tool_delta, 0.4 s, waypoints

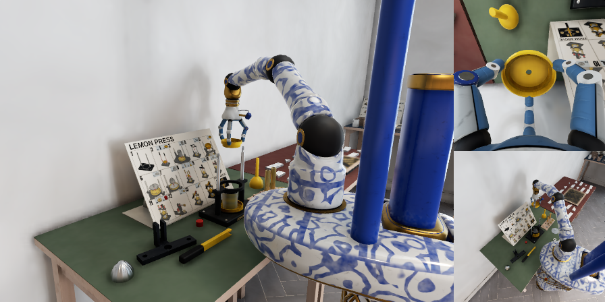R 26 280 1322, 0 100 1, -95 0 -32, 88, tips 0 -53 146, 44 25 146, -45 25 147. Base. Camera 493, 1 24 97, 100 -2 0

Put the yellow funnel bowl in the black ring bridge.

R638550441500500497485t500511499i485492498m515492498 B500500500
